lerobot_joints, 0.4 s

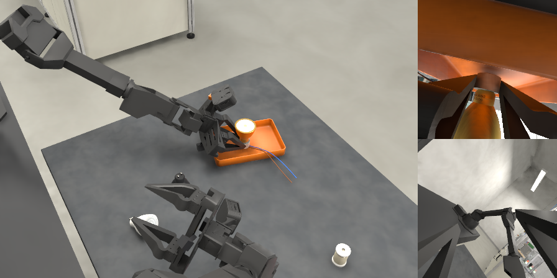R joints 25 26 112 93 106 -21, 301 -143 225, -53 82 23, 48 6 88, 66. L joints 41 54 65 -61 18 71, 622 56 25, 75 -30 -59, 37 93 0, 27. Camera 169 -558 808, 36 60 -72, 86 -51 0
{"right_j1.pos": 24.8, "right_j2.pos": 26.2, "right_j3.pos": 112.5, "right_j4.pos": 92.9, "right_j5.pos": 105.5, "right_j6.pos": -21.5, "right_grip.pos": 100, "left_j1.pos": 40.8, "left_j2.pos": 53.9, "left_j3.pos": 64.9, "left_j4.pos": -60.5, "left_j5.pos": 17.5, "left_j6.pos": 70.6, "left_grip.pos": 40}

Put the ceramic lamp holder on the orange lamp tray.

{"right_j1.pos": 24.8, "right_j2.pos": 26.2, "right_j3.pos": 112.5, "right_j4.pos": 92.9, "right_j5.pos": 105.5, "right_j6.pos": -21.5, "right_grip.pos": 100, "left_j1.pos": 40.7, "left_j2.pos": 54.4, "left_j3.pos": 64.8, "left_j4.pos": -62.3, "left_j5.pos": 16.9, "left_j6.pos": 72.4, "left_grip.pos": 25}
